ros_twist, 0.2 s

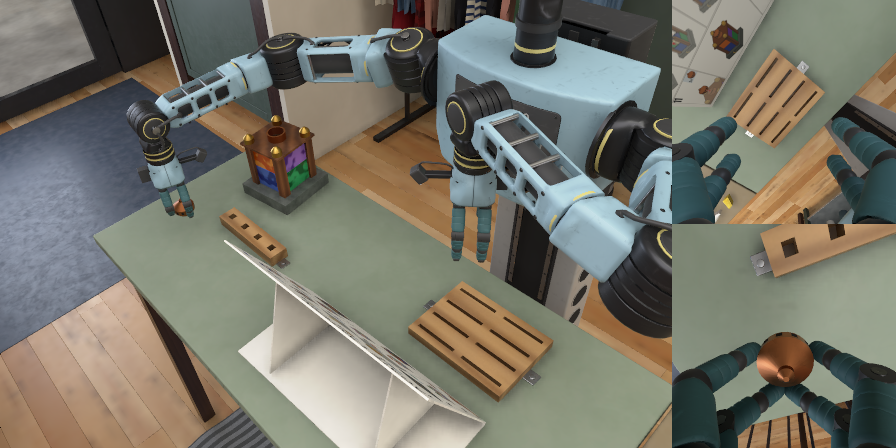R 490 -552 97, 1 -1 -100, 30 95 0, 38, tips 18 -26 131, 19 28 131, -19 8 127, -19 -7 127. L 252 51 251, -1 0 -100, -78 -63 0, 79, tips 19 48 131, 19 -48 131, -19 -48 131, -19 48 131. Base. Camera 802 453 895, -44 -60 -67, -75 65 -10

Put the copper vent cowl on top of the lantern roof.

right_twist: {linear: {x: -0.197, y: 0.013, z: 0.188}, angular: {x: 0.00, y: 0.00, z: 0.00}}
right_gripper: {position: 0.023}
right_thumb: {thumb_x: 0.000, thumb_y: 0.000, thumb_z: 0.000}
right_index: {index_x: 0.000, index_y: 0.000, index_z: 0.000}
right_middle: {middle_x: 0.000, middle_y: 0.000, middle_z: 0.000}
right_ring: {ring_x: 0.000, ring_y: 0.000, ring_z: 0.000}
left_twist: {linear: {x: 0.000, y: 0.000, z: 0.000}, angular: {x: 0.00, y: 0.00, z: 0.00}}
left_gripper: {position: 0.080}
left_thumb: {thumb_x: 0.000, thumb_y: 0.000, thumb_z: 0.000}
left_index: {index_x: 0.000, index_y: 0.000, index_z: 0.000}
left_middle: {middle_x: 0.000, middle_y: 0.000, middle_z: 0.000}
left_ring: {ring_x: 0.000, ring_y: 0.000, ring_z: 0.000}
cmd_vel: {linear: {x: 0.000, y: 0.000}, angular: {z: 0.00}}
